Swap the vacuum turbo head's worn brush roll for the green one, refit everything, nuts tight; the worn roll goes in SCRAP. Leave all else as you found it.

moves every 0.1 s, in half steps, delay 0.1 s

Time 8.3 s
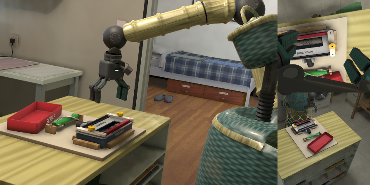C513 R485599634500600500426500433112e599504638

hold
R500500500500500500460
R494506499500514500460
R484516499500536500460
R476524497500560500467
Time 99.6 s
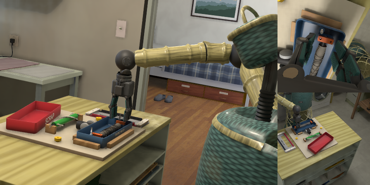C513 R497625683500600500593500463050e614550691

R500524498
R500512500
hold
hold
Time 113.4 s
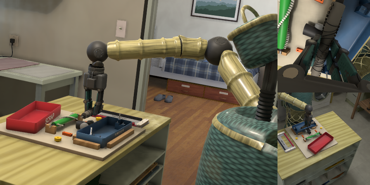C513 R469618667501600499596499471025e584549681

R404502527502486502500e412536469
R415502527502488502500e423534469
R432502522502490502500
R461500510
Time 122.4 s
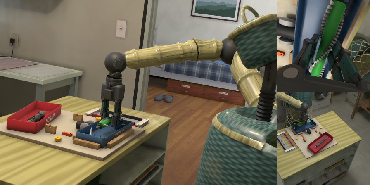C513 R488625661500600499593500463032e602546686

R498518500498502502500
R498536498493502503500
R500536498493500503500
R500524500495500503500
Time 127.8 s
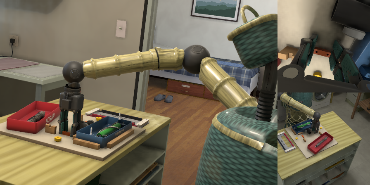C513 R449637657500600500593500463039e565558675

R508438493e513476495
R535446481e534470503
R562462466e553464511
R581480456e564464516
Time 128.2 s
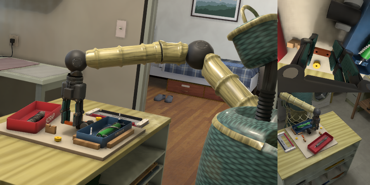C513 R452626655500600500593500463039e569552674

R583494454e562468517
R581504456498502498500e556476516
R574506458
R560506468
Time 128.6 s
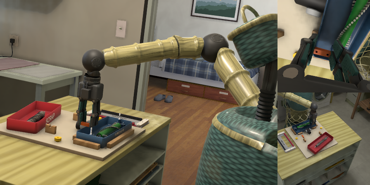C513 R469623645499600501593501463039e582544677

R541504478
R519502490
hold
R500500498
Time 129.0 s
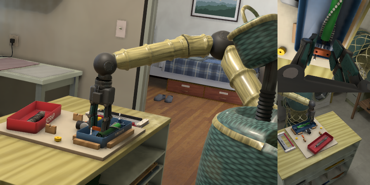C513 R479624640500600500593500462039e589541678

hold
R500502500
R500512498
R500524498
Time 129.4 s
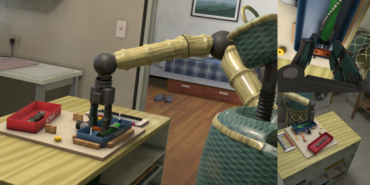C513 R479624640500600500593500462039e589541678

R500522498
R500516498e496512507
R500512498e497510505
R498510498
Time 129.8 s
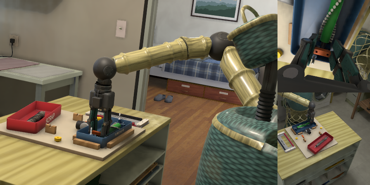C513 R479628640500600500593500462039e588543679

R498510498
R500510498
R500508500
hold
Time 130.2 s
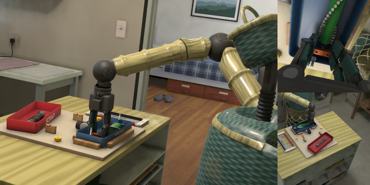C513 R479631639500600500593500462039e587544679

hold
R498502498
R498498498
R498502498
R500508498
hold
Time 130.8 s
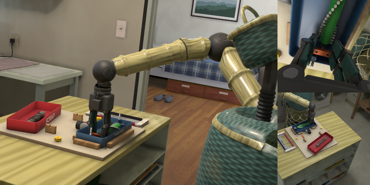C513 R479631639500600500593500462039e587544679

hold
R498502498
R499498496
R499502496
R499508496
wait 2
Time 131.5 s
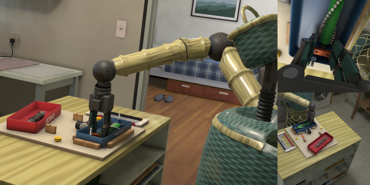C513 R479631639500600500593500462039e587543678

R499508496500500500511
hold
hold
hold
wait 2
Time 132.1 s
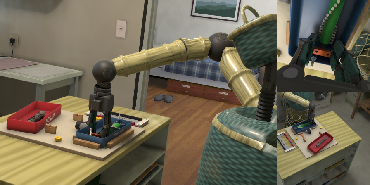C513 R479631638500600500593500463050e587544679

R500490500
R500474500e506496501
R498462510
R492456527
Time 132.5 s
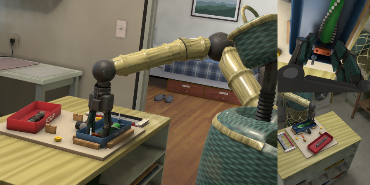C513 R478630638500600500593500463050e587543678

R485466552
R475482579e503518513
R472498594e498530520
R471506600500498500500e496532520
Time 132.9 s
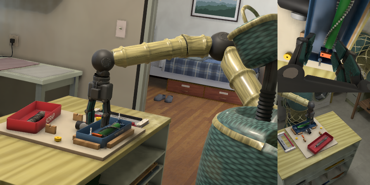C513 R476622647500600500593500462050e589544680

R473506599e492530517
R473506597e489530514
R471506600e485528511
R471506598e482530508
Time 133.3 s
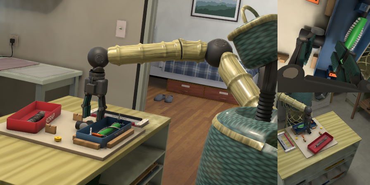C513 R469623671500600499593499463050e587551684

R473506588e480528506
R480504567502498500500
R487502540
hold
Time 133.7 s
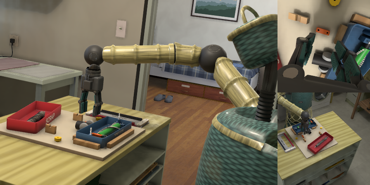C513 R464625690501600499593499464050e583557685

hold
hold
hold
hold
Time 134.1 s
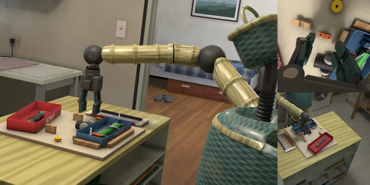C513 R464625692500600500593500464050e582557685

hold
hold
R498498500
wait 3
R500522498
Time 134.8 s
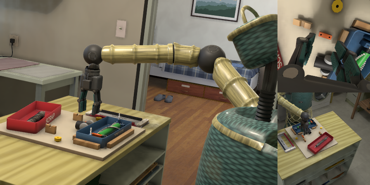C513 R463624692500600500593500464050e582557685

R500544498
R500554500e499524512
R502548502
R502538500500502502500
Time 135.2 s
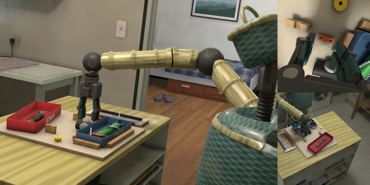C513 R463633692500600500593500464050e582560686

R500526498
R498514500
hold
hold
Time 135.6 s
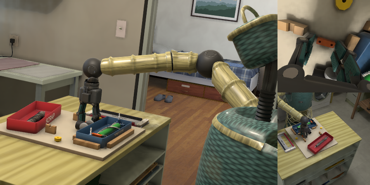C513 R463638692500600500593500463050e582563688

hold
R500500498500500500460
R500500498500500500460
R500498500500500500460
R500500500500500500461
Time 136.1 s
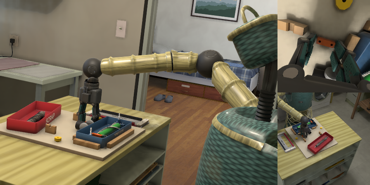C513 R463638692499600500593500463047e582562688

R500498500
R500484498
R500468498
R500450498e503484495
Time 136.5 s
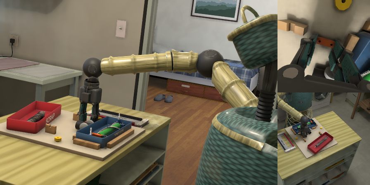C513 R463637692499600500593500463039e582562687

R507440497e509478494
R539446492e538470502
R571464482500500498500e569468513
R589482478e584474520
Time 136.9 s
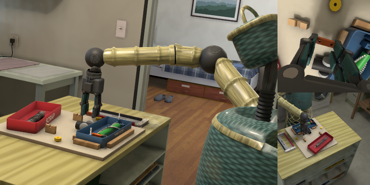C513 R467626691500600500593500463040e586557687

R591496476e588480521
R589504478e584486518
R582506479498502498500e577490514
R565506483e559494510
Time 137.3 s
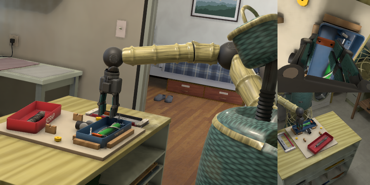C513 R486624686499600501593501463039e604552690

R543504489e540496506
R522502494e520500504
hold
hold
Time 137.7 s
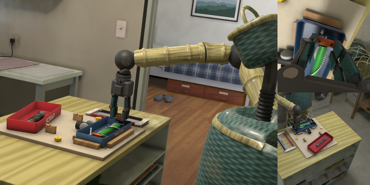C513 R496625683500600500593500463039e614551692

hold
R499508496
R497516493
R497518495
